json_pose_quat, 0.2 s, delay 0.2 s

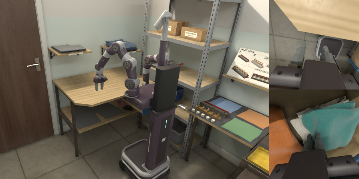R 271 -261 720, -3 -42 -91, 1 -91 42, 9. L 371 330 950, 6 0 -100, 0 -100 0, 45. Base. Camera -1088 1119 1744, 69 -58 -43, -62 -78 6
{"right": {"position": [0.271, -0.261, 0.720], "rotation": [0.217, 0.976, 0.000, -0.016], "gripper": 0.009}, "left": {"position": [0.371, 0.330, 0.950], "rotation": [0.000, 1.000, 0.002, 0.028], "gripper": 0.045}, "base": [0.000, 0.000, 0.000]}

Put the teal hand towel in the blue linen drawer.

{"right": {"position": [0.271, -0.259, 0.717], "rotation": [0.221, 0.975, 0.000, -0.016], "gripper": 0.005}, "left": {"rotation": [0.001, 1.000, 0.002, 0.027]}}
